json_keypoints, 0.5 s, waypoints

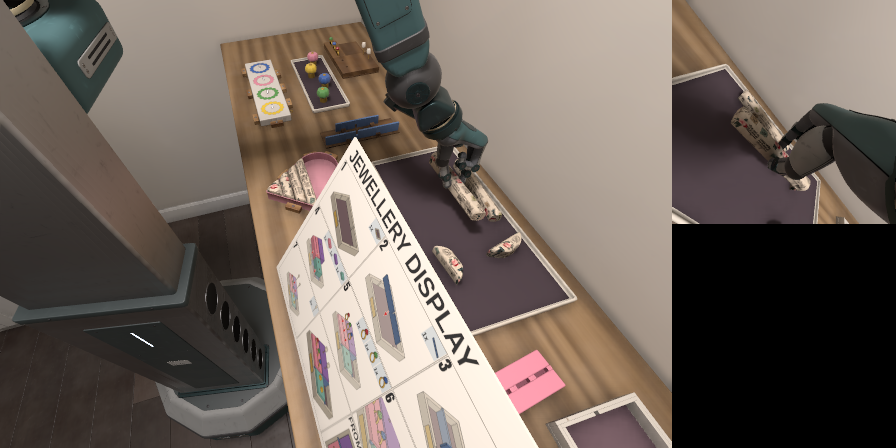R 19 -628 950, -20 -4 -98, 20 -98 0, 8, tips 15 30 125, 16 62 126, 6 45 63. Base. Camera -391 -365 1396, 60 -4 -80, -11 -99 -2
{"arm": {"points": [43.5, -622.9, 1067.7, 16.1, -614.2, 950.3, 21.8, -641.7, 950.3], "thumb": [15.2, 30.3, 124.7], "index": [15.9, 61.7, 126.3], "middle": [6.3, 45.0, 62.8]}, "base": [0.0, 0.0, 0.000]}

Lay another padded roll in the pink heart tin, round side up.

{"arm": {"points": [177.4, -557.8, 1122.8, 150.4, -558.6, 1005.4, 158.8, -576.8, 1005.4], "thumb": [16.1, 41.5, 122.1], "index": [17.3, 50.9, 123.2], "middle": [6.3, 45.0, 62.6]}, "base": [-0.1, 0.0, 0.000]}
